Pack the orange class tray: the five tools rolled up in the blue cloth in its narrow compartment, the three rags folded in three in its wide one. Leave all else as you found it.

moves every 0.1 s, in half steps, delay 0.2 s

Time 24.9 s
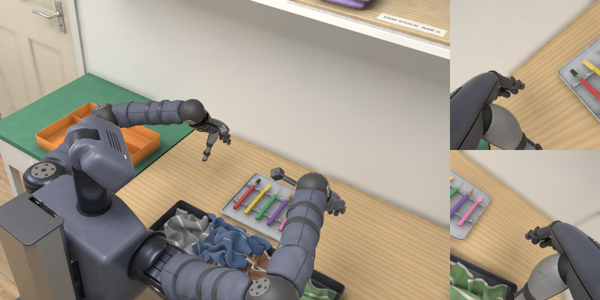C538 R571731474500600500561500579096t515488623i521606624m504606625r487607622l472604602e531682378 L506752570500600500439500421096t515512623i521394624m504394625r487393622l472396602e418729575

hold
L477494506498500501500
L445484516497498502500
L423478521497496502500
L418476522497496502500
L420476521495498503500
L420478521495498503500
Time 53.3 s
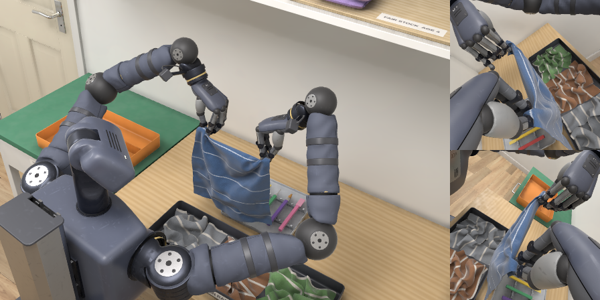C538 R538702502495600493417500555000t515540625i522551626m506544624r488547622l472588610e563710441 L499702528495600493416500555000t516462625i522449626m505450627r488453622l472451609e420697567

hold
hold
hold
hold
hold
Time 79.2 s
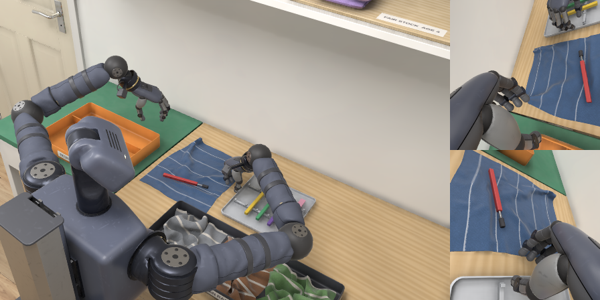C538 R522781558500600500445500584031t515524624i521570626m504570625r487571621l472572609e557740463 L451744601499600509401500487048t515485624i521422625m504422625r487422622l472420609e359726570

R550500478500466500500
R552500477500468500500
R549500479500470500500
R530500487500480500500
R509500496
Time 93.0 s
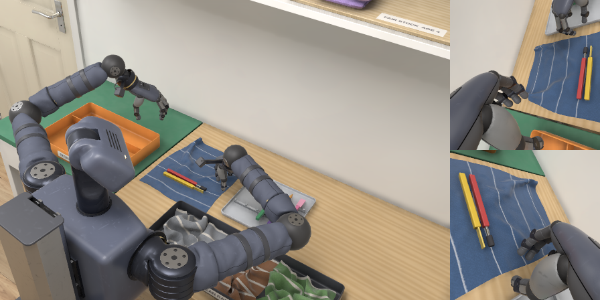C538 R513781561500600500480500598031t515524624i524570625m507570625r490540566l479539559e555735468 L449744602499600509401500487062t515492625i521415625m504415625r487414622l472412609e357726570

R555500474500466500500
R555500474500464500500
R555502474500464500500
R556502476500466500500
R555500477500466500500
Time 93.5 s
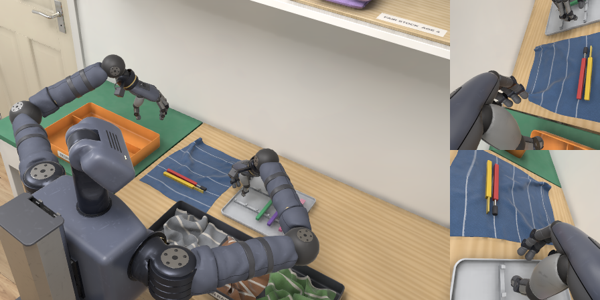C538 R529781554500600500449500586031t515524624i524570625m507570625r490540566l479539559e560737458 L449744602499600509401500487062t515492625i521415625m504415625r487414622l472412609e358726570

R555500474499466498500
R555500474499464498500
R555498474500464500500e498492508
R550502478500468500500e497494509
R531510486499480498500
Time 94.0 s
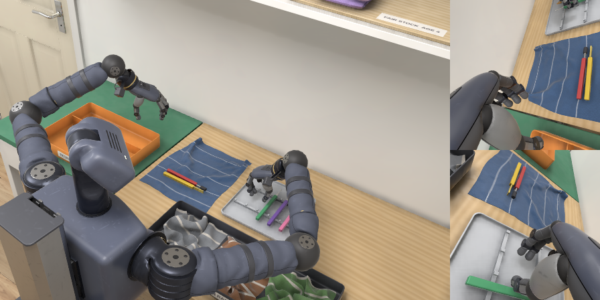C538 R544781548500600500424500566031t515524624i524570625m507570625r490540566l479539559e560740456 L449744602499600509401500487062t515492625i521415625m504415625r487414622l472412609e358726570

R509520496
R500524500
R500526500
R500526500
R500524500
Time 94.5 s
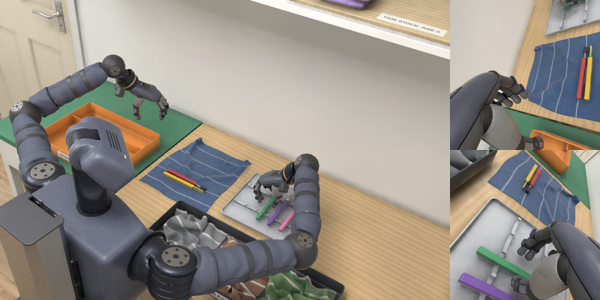C538 R549785545500600500417500556031t515524624i524570625m507570625r490540566l479539559e559741457 L449744602499600509401500487062t515492625i521415625m504415625r487414622l472412609e358726570

R500514500
hold
hold
Rt500505500i500496500m500496500
Ri500495500
Rt500505500i500495500m500495500
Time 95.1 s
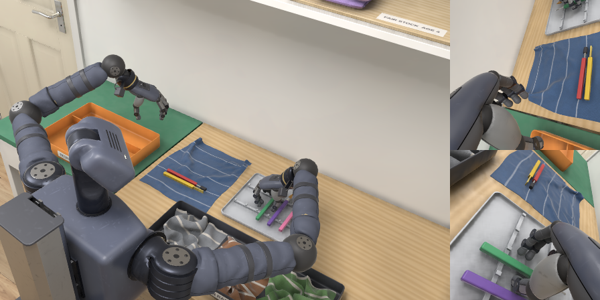C538 R549789545500600500417500556031t515524624i524570625m507570625r490540566l479539559e559743457 L449744602499600509401500487062t515492625i521415625m504415625r487414622l472412609e358726570

Rt500504500i500495500m500495500
Rt500504500i500495500m500495500
Rt500504500i500495500m500495500
Rt500504500i500495500m500495500
Rt500504500i500495500m500495500
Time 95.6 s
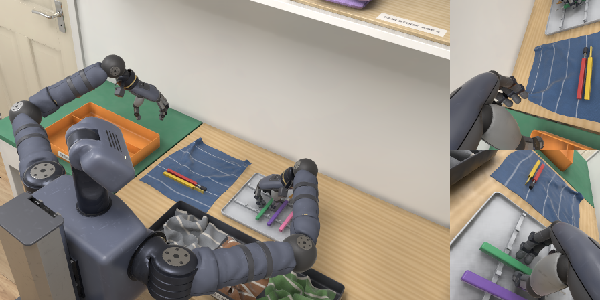C538 R549789545500600500417500556016t515531624i524562625m507562625r490540566l479539559e559743457 L449744602499600509401500487062t515492625i521415625m504415625r487414622l472412609e358726570

Rt500504500i500495500m500495500
Rt500501500i500498500m500499500
Rt501506498i499497499m500498499r500500499
Rt501512496i499495498m499496498r500500497l501500498
Rt502516495i498494497m499494497
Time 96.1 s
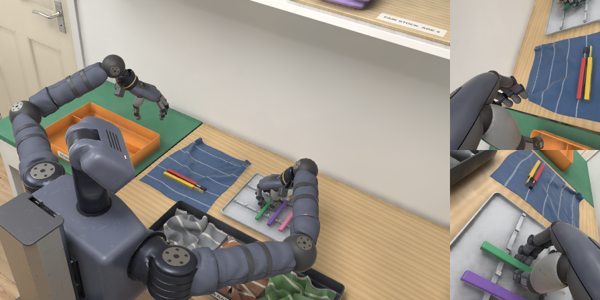C538 R549789545500600500417500556010t515533625i524557626m507558626r490540566l479539559e559743457 L449744602499600509401500487062t515492625i521415625m504415625r487414622l472412609e358726570

Rt501514495r500500497l501501497
Rt502515495i499492497m500492496r500500497l501500497
Rm500493497r500500497
Rt501514496r500500497l500500498
R500496500
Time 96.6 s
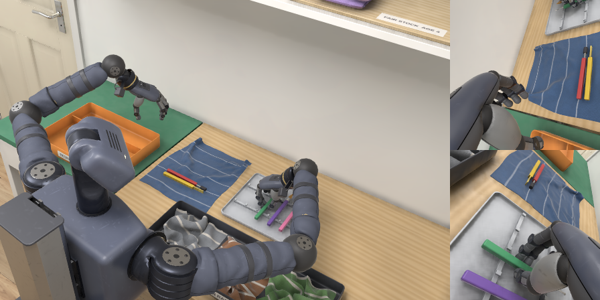C538 R549789545500600500417500556007t515535624i524557625m506557625r490540562l479539556e559743457 L449744602499600509401500487062t515492625i521415625m504415625r487414622l472412609e358726570

R500478500r500501497l500500498
R500458500
R500446500l500501498
R496448501500502500500r499501498
R476470511500514500500e504482495
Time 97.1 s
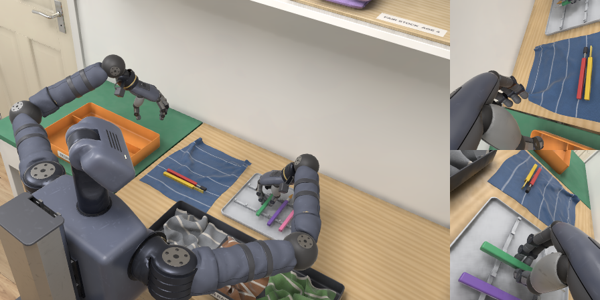C538 R549783545500600500417500556007t515535624i524557625m507558625r491541558l479539553e559741458 L449744602499600509401500487062t515492625i521415625m504415625r487414622l472412609e358726570

R458492524500528500500e503492491
R449504528500534500500t502514495r500501499l500501499e502496496
R447504529501534502500
R447504529501534502500
R447502529500534500500
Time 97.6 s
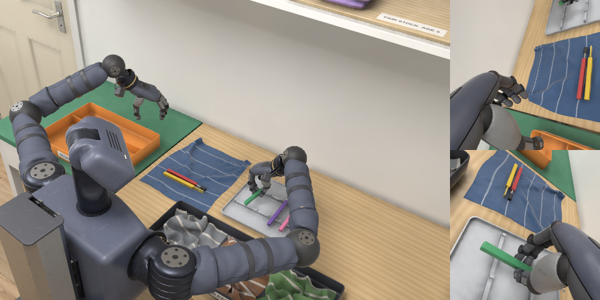C538 R540778550500600499430501572007t515535624i524557625m507558625r490542556l478541551e560738457 L449744602499600509401500487062t515492625i521415625m504415625r487414622l472412609e358726570

R447502529502534499500
R448502531502534499500
R447504529500534500500
R447504529500536500500
R447502529501536502500e485482535
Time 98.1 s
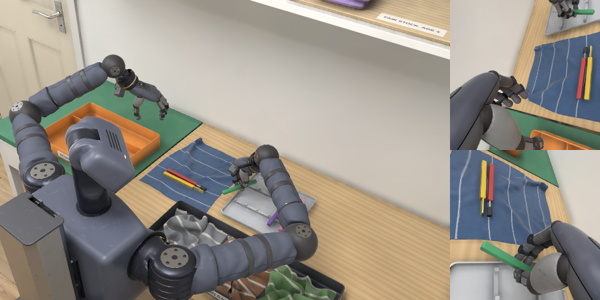C538 R526779558500600500456500590007t515535624i524557625m507558625r490542556l478541551e559736460 L449744602499600509401500487062t515492625i521415625m504415625r487414622l472412609e358726570

R447502529501534502500
R447502529500534500500
R447504529500536500500
R449502528500536500500
R449502528500534500500
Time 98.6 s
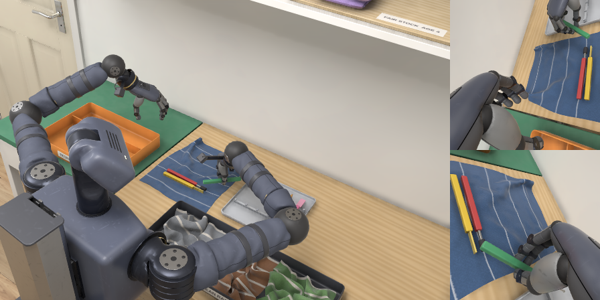C538 R512780566500600500487500599007t515535624i524557625m507558625r490542556l478541551e554733470 L449744602499600509401500487062t515492625i521415625m504415625r487414622l472412609e358726570

R447504529500534500500
R447504529500534500500
R447502529500534500500e448494555
R447502529500534500500e446490552
R447502529500536500500
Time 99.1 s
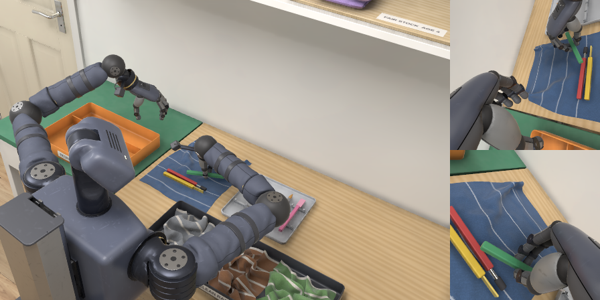C538 R497781574500600500520500598007t515535624i524557625m507558625r490542556l478541551e544732484 L449744602499600509401500487062t515492625i521415625m504415625r487414622l472412609e358726570

R449504528500536500500
R448504531502534499500
R450506527500530500500
R470514516500520500500
R491522504
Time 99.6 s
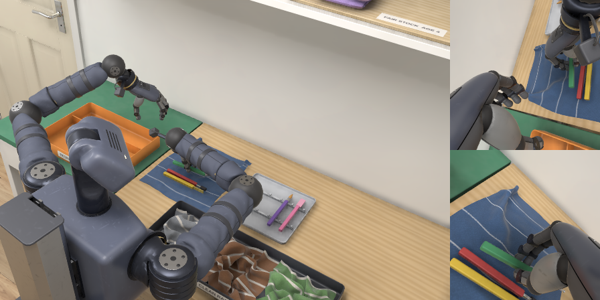C538 R483782582500600500550500586007t515535624i524557625m507558625r490542556l478541551e526731498 L449744602499600509401500487062t515492625i521415625m504415625r487414622l472412609e358726570

R502528499
R502526499
R500516500
hold
R500500500
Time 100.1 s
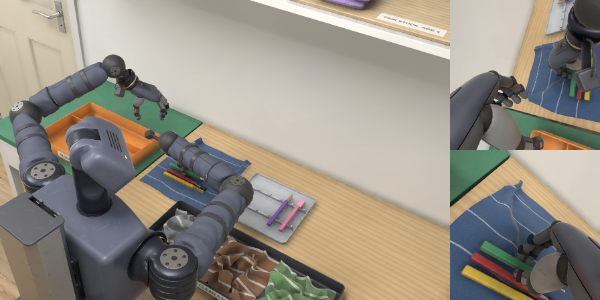C538 R481788583500600500555500583007t515535624i524557625m507558625r490542556l478541551e520735501 L449744602499600509401500487062t515492625i521415625m504415625r487414622l472412609e358726570

hold
Rt502511497i498494498m499494497r500501500
Rt501504499i499498499m500498499
Rt500499500i500501500m500501500r500499500
Rt500498500i501502500m500503500r500499500
Rt500497500i501503500m500504500
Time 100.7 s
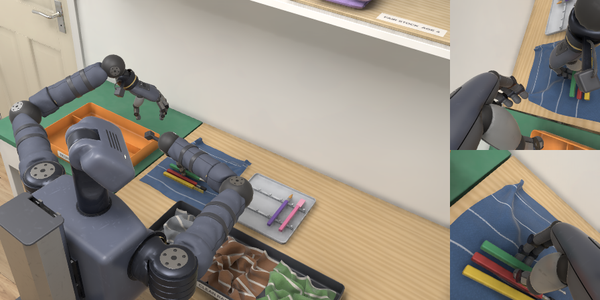C538 R481788583500600500555500583008t515534624i524557625m506558625r490543556l478541551e520735501 L449744602499600509401500487062t515492625i521415625m504415625r487414622l472412609e358726570

Rt500496500i500504500m500504500
Rt500493500i500508500m500507500r500500503l500500503
Ri499507500r500499503l500499503
Rt500497500r500499507l501498506
hold
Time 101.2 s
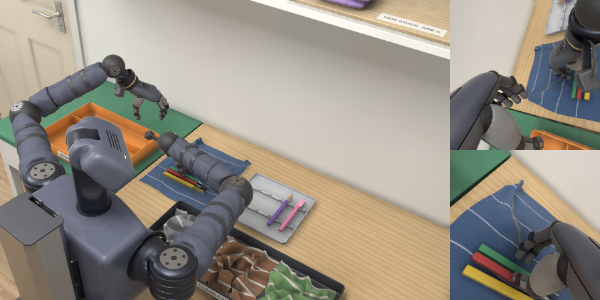C538 R481788583500600500555500583021t515528625i525564625m507565625r490542558l478541552e520735501 L449744602499600509401500487062t515492625i521415625m504415625r487414622l472412609e358726570

Rl500500503
Rr500500502l500500502
Rr500500502l500500502
Rr500500502
Rr500500502
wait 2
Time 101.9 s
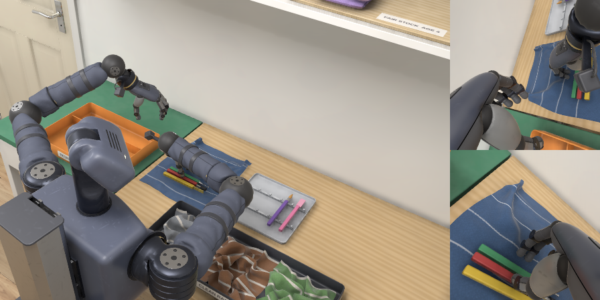C538 R481788583500600500555500583026t515526625i524567625m506567625r490540566l478539559e520735501 L449744602499600509401500487062t515492625i521415625m504415625r487414622l472412609e358726570

R499486498t500497500i500503500m500503500
R499470498e501476502
R500464500 Le500498500
R506468498500498500500
R526480485500486500500
R548494472500472500500
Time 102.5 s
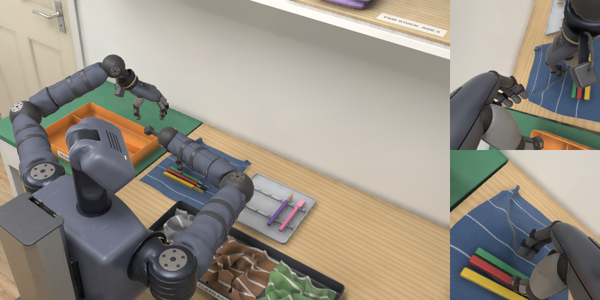C538 R481782583500600500555500583031t515524625i524570625m507570625r490540566l478539559e520731501 L449744602499600509401500487062t515492625i521415625m504415625r487414622l472412609e358726570

R561498465500466500500
R561500465500466500500
R557500466500466500500
R557500466500466500500
R560500467498466501500
